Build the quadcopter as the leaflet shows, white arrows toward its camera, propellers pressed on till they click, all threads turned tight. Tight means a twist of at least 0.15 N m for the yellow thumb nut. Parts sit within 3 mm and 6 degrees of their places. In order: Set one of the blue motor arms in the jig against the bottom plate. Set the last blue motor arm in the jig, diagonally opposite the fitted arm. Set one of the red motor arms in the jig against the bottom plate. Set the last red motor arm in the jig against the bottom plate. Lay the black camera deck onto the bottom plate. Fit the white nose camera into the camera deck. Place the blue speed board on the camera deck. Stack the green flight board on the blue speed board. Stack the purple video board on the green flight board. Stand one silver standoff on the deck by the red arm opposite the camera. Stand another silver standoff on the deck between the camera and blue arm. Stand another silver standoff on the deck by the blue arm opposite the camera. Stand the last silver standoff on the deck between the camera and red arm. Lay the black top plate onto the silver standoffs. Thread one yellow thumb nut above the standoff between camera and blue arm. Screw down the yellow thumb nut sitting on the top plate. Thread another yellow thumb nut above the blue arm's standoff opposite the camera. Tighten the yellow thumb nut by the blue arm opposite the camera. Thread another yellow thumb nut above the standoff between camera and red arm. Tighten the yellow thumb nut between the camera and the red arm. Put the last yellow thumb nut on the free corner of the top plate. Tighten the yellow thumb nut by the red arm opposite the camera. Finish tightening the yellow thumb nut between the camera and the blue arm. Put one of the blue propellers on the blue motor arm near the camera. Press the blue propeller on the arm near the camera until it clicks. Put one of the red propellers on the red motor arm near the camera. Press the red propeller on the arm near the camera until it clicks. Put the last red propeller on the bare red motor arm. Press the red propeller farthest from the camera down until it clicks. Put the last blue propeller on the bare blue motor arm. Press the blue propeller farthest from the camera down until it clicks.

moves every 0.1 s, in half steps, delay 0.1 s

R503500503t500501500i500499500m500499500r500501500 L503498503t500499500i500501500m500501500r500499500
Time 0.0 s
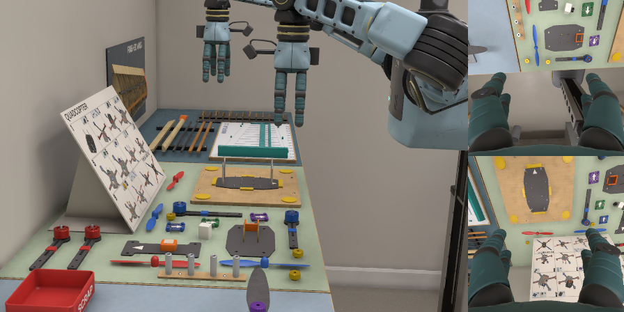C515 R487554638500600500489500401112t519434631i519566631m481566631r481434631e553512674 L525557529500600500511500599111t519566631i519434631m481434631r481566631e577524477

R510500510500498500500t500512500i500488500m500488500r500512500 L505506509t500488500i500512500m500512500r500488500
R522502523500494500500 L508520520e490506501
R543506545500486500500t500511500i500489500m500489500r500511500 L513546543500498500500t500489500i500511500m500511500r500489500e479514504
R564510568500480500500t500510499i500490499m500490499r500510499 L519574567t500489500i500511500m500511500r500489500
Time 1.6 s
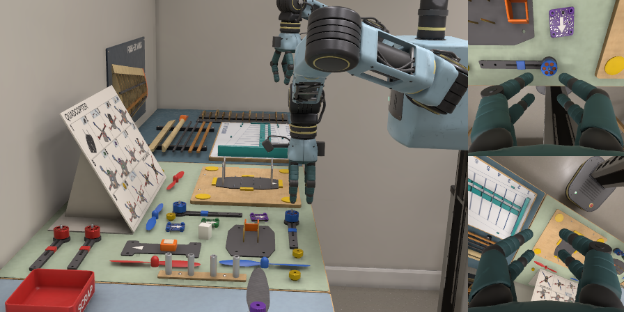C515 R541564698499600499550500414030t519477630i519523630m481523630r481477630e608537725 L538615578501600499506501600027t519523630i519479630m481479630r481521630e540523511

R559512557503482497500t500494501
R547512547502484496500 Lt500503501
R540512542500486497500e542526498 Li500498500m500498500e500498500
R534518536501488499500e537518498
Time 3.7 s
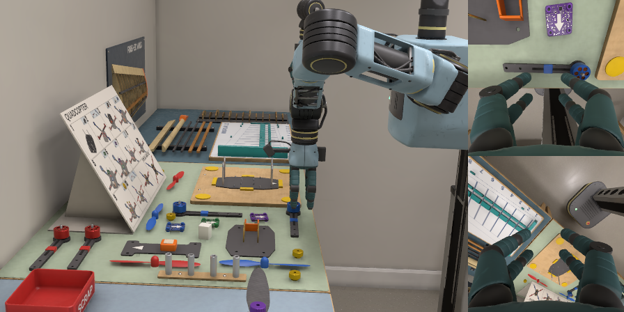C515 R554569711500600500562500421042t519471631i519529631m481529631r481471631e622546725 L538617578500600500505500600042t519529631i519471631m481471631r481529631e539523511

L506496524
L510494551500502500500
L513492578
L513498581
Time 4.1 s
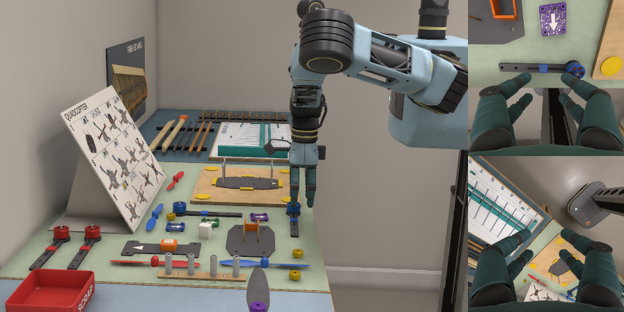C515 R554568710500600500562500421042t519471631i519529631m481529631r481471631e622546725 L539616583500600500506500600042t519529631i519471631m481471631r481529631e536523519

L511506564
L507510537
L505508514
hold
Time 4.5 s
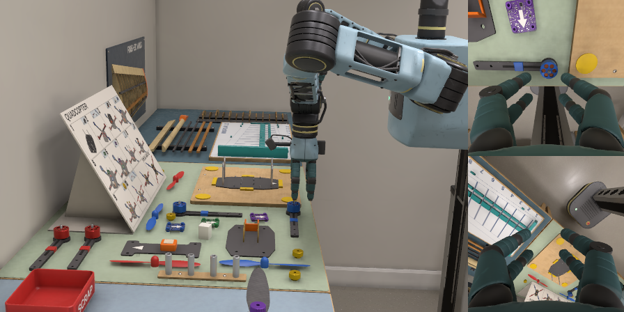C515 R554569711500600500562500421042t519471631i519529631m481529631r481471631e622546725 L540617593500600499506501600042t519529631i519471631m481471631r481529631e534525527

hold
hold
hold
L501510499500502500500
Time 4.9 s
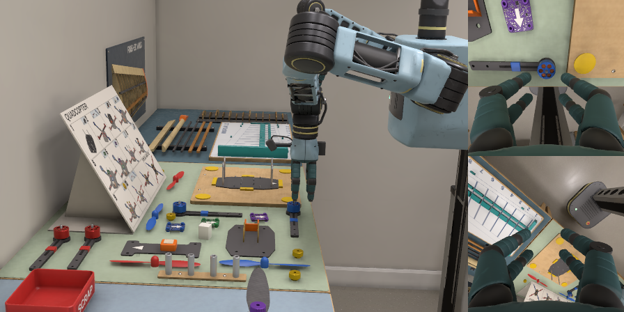C515 R554569710500600500562500421042t519471631i519529631m481529631r481471631e622546725 L540617594500600500506500600042t519529631i519471631m481471631r481529631e534525527

L501524499
L501536499e494514514
L501540499e494516520
L502536496
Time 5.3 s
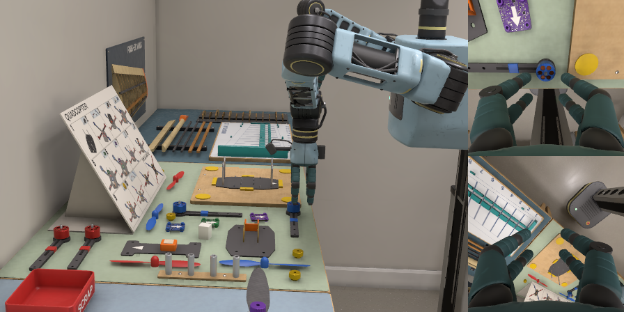C515 R554569710500600500562500421042t519471631i519529631m481529631r481471631e621546725 L540621594500600500507500600042t519529631i519471631m481471631r481529631e533527529

L501528499501500501500
hold
hold
hold
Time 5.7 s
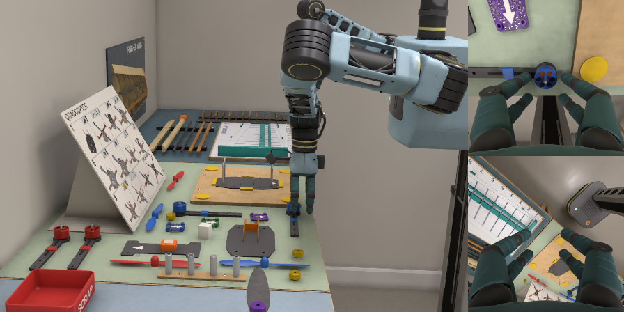C515 R554569711500600500562500421042t519471631i519529631m481529631r481471631e621546725 L540626594500600500507500600042t519529631i519471631m481471631r481529631e532529530

L503500497
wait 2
Lt500488500i500512500m500512500r500488500
Lt500497500i500505499m500505499r500495499
Lt500492498i500513497m500513497r500486497
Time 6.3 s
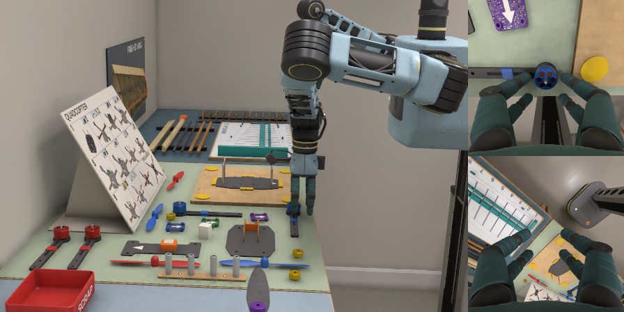C515 R554569711500600500562500421042t519471631i519529631m481529631r481471631e621546725 L540626594500600500507500600033t519524631i519475631m481475631r481525632e532529530

Lt500499500i500501500m500506500r500494500
Lt500500501i500499500m500504500
Lt500500501i500501500m500499501r500501501
Lt500493498i500511497m500507497r500492497
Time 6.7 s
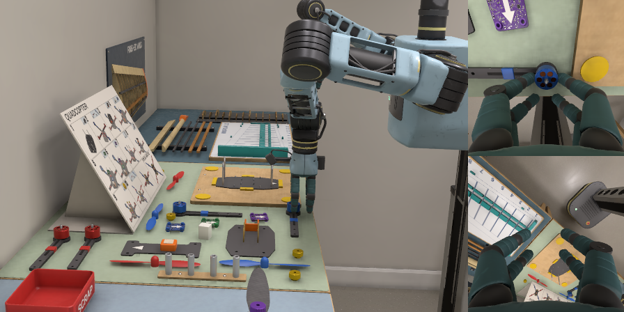C515 R554569711500600500562500421042t519471631i519529631m481529631r481471631e621546725 L540626594500600500507500600030t519523632i519477631m481482631r481517631e532529530

Lt500487495i500520493m500516493r500483492
Lt500484494i500524491m500521491r500479490
Lm500515493
Lt500484495i500525490m500511496
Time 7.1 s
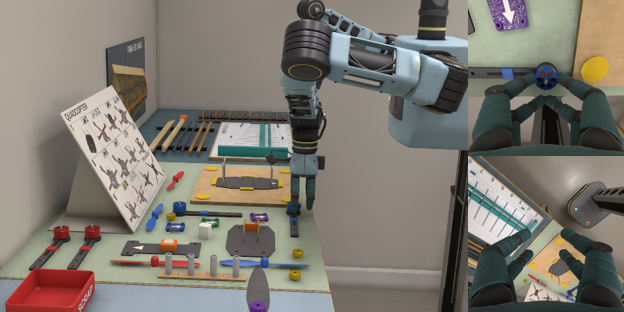C515 R554569711500600500562500421042t519471631i519529631m481529631r481471631e621546725 L540626594500600500507500600025t519521631i519479630m481494626r481505626e532529530

Lr500490496
Li500525490
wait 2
L501488499
L501470499
L501440499
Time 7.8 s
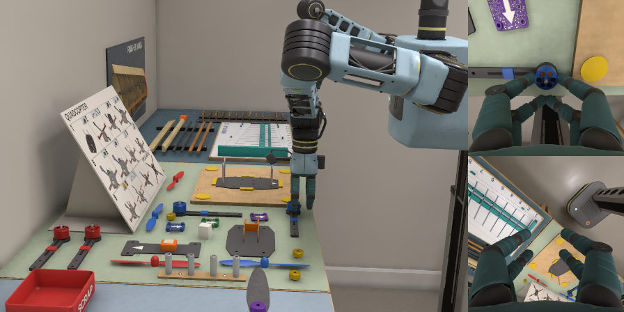C515 R554569711500600500562500421042t519471631i519529631m481529631r481471631e621546725 L540624594500600500507500600025t519521631i519479631m481494627r481505627e533528530

L500414497
L503396497
L503394497
L503412497
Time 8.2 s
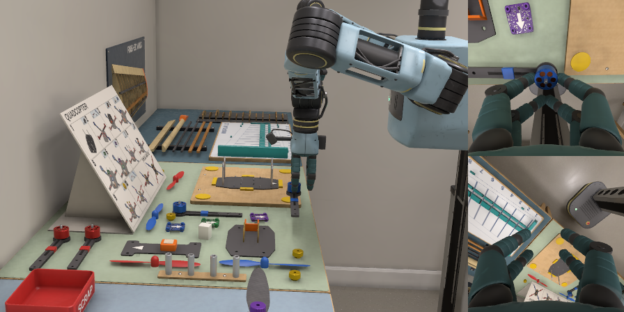C515 R554569710500600500562500421042t519471631i519529631m481529631r481471631e622546725 L540609594499600501507499600025t519521631i519479631m481494627r481505627e536521525

L501438499
L501464499
hold
hold
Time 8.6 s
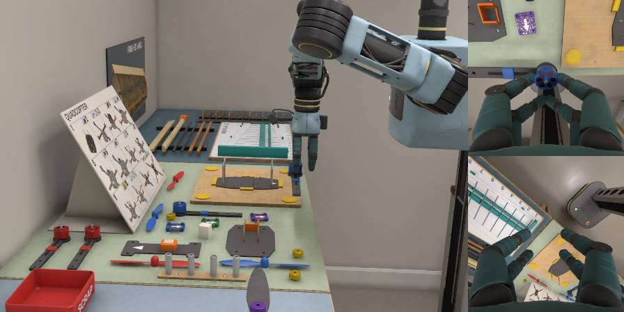C515 R554569711500600500562500421042t519471631i519529631m481529631r481471631e621546725 L540601594500600500507500600025t519521631i519479631m481494627r481505627e538518522

hold
hold
B502500496
B508499486
L500500497 B517497470
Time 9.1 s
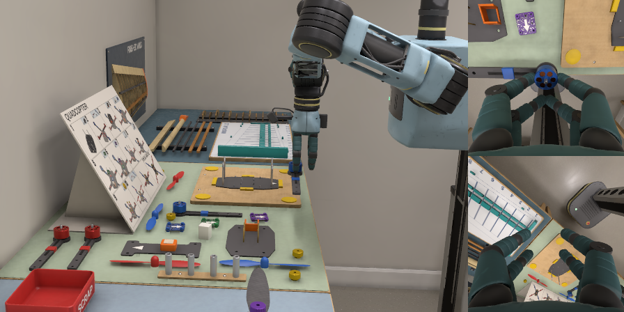C515 R554568711500600500561500421042t519471631i519529631m481529631r481471631e622546725 L540601594500600500508500600025t519521631i519479631m481494627r481505627e535518524

B525496455
B532495443
B537493435
B540492429
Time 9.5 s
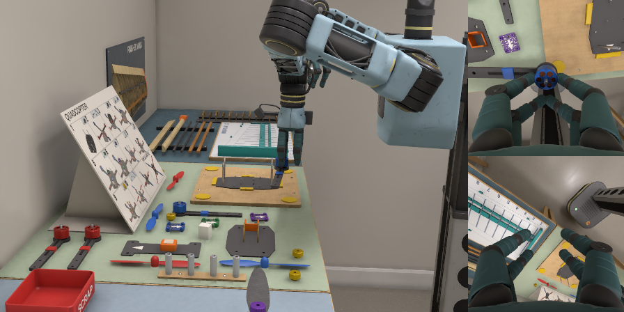C515 R560568723500600500549500413042t519471631i519529631m481529631r481471631e630546728 L529601609500600500522500598025t519521631i519479631m481494627r481505627e512518543

B540492428
B538493431
B535493437
B529495447
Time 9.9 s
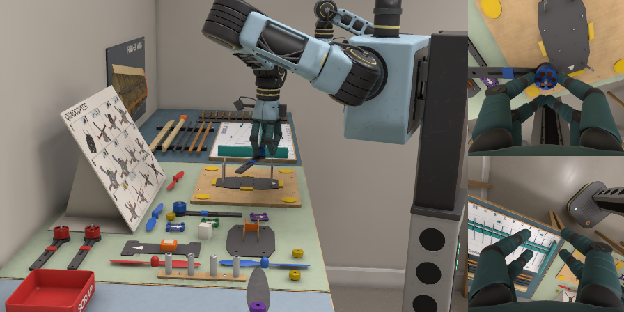C515 R571569739500600500530500405042t519471631i519529631m481529631r481471631e642546729 L518601635500600500542500591025t519521631i519479631m481494627r481505627e488518572

Li500526489 B522496460
B514498475
hold
hold
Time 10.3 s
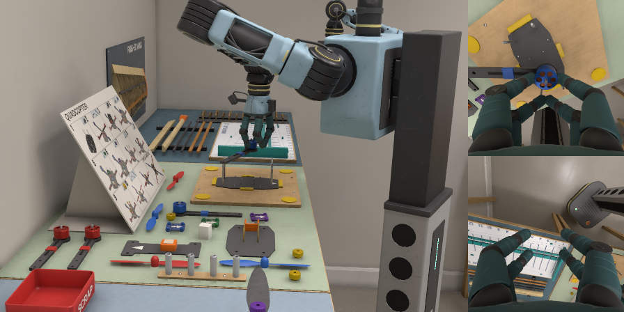C515 R579569747500600500520500402042t519471631i519529631m481529631r481471631e646546728 L514601648500600500551500586025t519521631i519479631m481494627r481505627e480517585

L504498496 B500500500
L511504506500502500500
L522510523500506500500
L547522547500512500500
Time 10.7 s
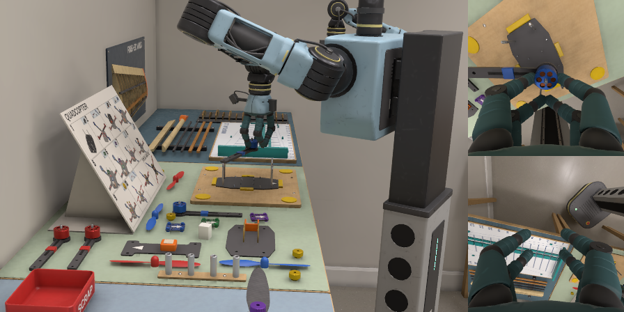C515 R579568746500600500520500402042t519471631i519529631m481529631r481471631e646546729 L515601648500600500552500586025t519521631i519479631m481494627r481505627e481518588

L574530567501518501500
L597540585501524501500
L608546594501526501500
L602556588500524500500
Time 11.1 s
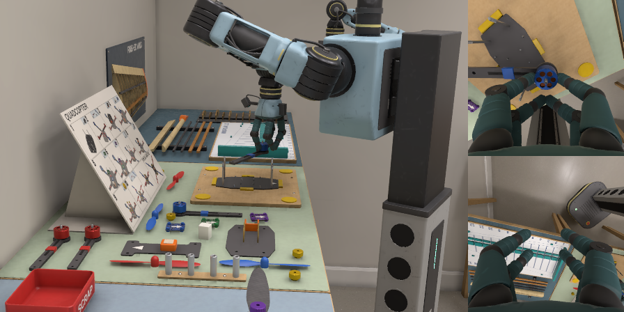C515 R579569746500600500520500402042t519471631i519529631m481529631r481471631e646546729 L527606660499600500560501580025t519521631i519479631m481494627r481505627e487522607

L586562573501520499500
L557558548503514500500e546538569
L532550525e533526543
L513532507
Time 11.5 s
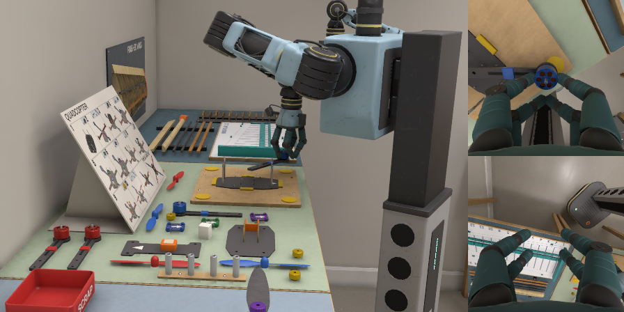C515 R579569747500600500520500402042t519471631i519529631m481529631r481471631e646546729 L540616672499600499569501573025t519521631i519479631m481494627r481505627e495529621

L506516500
hold
hold
hold
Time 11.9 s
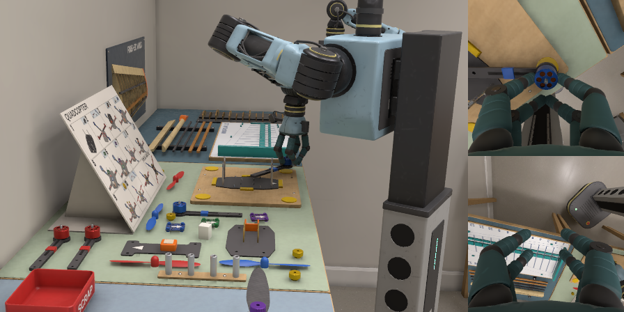C515 R579569746500600500520500402042t519471631i519529631m481529631r481471631e646546729 L541620673499600500569501572025t519521631i519479631m481494627r481505627e496530622

L500500500
L501504501499500501500
hold
L501506499
L500508497
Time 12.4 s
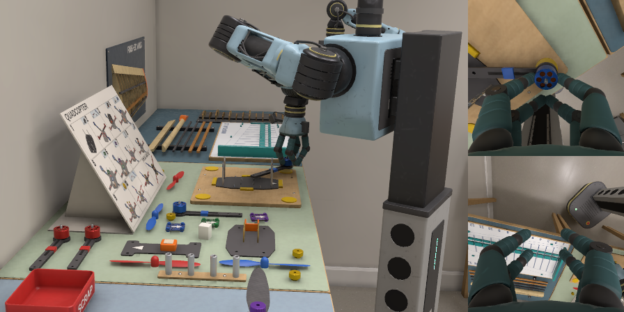C515 R579569746500600500520500402042t519471631i519529631m481529631r481471631e646546729 L541620673498600499569501572025t519521631i519479631m481494627r481505627e497530623

L500512497
L500512497
L500510497
L500506497
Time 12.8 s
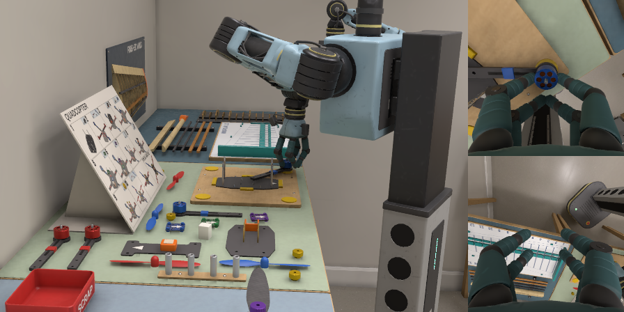C515 R579569746500600500520500402042t519471631i519529631m481529631r481471631e646546729 L541622673498600499569502572025t519521631i519479631m481494627r481505627e497531623

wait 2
Lt500489497i500520492m500508496r500492496
L500498497t500496499i500507498m500503499r500497499
L501496499t500501500i500499500m500499500r500501500
L501494499t500503500i500497500m500497500r500503500
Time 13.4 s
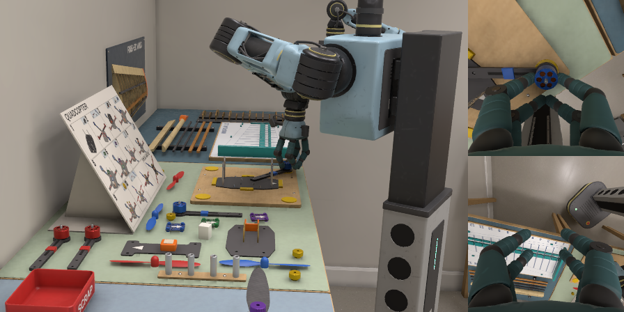C515 R579569746500600500520500402042t519471631i519529631m481529631r481471631e646546729 L541623673498600499569502572027t519522631i519478631m481493627r481506627e497532623

L501482499t500505500i500495500m500495500r500505500
L500472497t500510500i500490500m500483502r500517502
L500474497t500507500i500492500m500482503r500518503
Lt500502500i500497500m500484503r500516503
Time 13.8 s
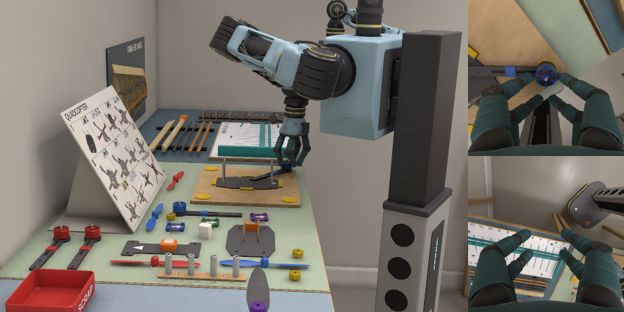C515 R579569746500600500520500402042t519471631i519529631m481529631r481471631e646546729 L541619673498600500569502572043t519530631i519471631m481481629r481518629e497530622

Lr500510502
Lm500495501r500506501
hold
hold
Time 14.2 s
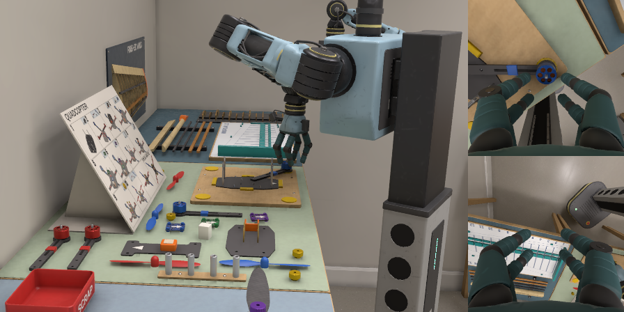C515 R579569746500600500520500402042t519471631i519529631m481529631r481471631e646546729 L541619673498600499569502572042t519529631i519471631m481472631r481528631e496530622

L502482496
L499460493500498500500m500499500
L486426483500490500500
L470404465500474500500
L438418432500446500500
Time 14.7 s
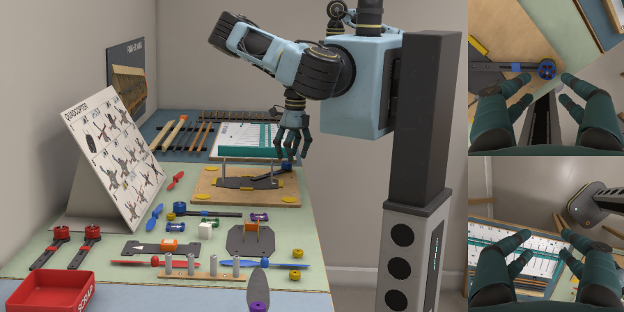C515 R579569746500600500520500402042t519471631i519529631m481529631r481471631e646546729 L540611672498600499567502574042t519529631i519471631m481471631r481529631e494524618

L410450401499420499500
L390484378499402499500
L382506369499394499500e444474353
L379518366499392499500e456482346
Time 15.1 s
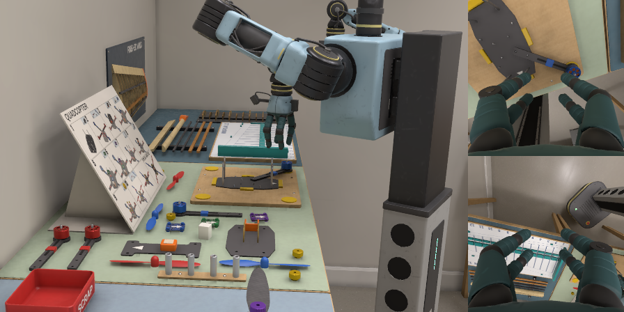C515 R579569746500600500520500402042t519471631i519529631m481529631r481471631e646546729 L525603657499600500529501596042t519529631i519471631m481471631r481529631e483517596

L379522366497392500500
L381522365499392501500
L382522366499392501500e488544319
L384522365500392500500e503582308
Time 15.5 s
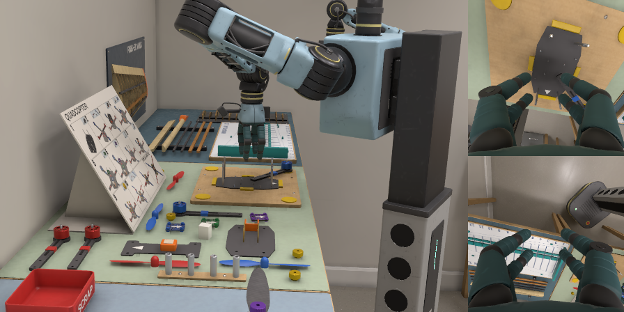C515 R579569746500600500520500402042t519471631i519529631m481529631r481471631e646546729 L505606635500600500468500595042t519529631i519471631m481471631r481529631e479518568

L384524365499390499500e521616307
L380526363497390500500e546616319
L380528363496390501500e564598349
L384528368496396504500
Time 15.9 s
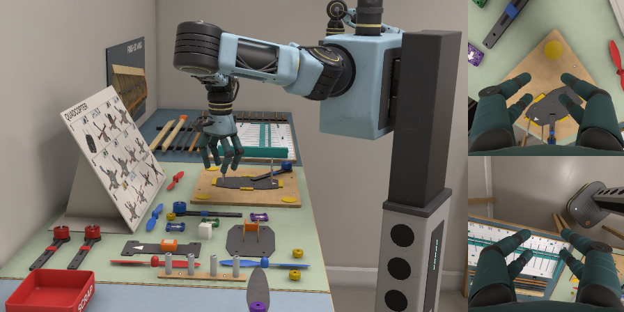C515 R579568746500600500520500402042t519471631i519529631m481529631r481471631e646546729 L482611612502600502415501552042t519529631i519471631m481471631r481529631e484536537

L397528380497406503500
L422530409497428503500
L450530438496452501500
L474522467497474503500
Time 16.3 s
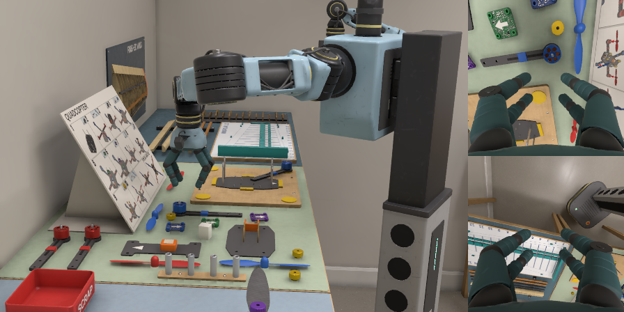C515 R579568746500600500520500402042t519471631i519529631m481529631r481471631e646546729 L469615597501600501401500512042t519529631i519471631m481471631r481529631e493543525

hold
L497504494
hold
hold
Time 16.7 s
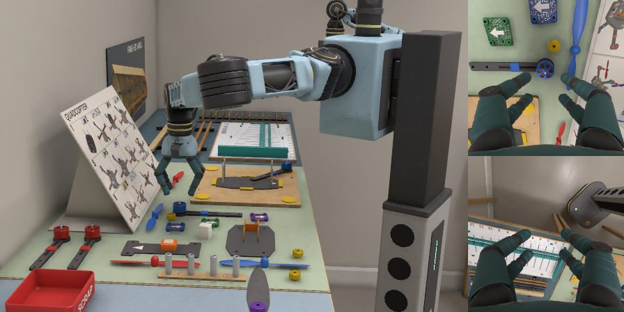C515 R579568746500600500520500402042t519471631i519529631m481529631r481471631e646546729 L467617594500600500400500505042t519529631i519471631m481471631r481529631e494544524

hold
L503504500499500499500
L504510502
L504520502
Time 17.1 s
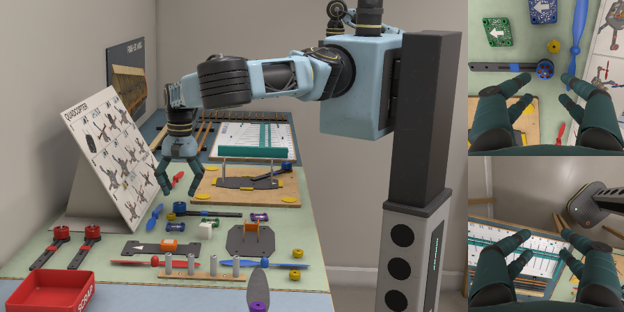C515 R579568746500600500520500402042t519471631i519529631m481529631r481471631e646546729 L467618594500600500400500505042t519529631i519471631m481471631r481529631e493544525

L504526502
L503532500
L501534499
L501532499
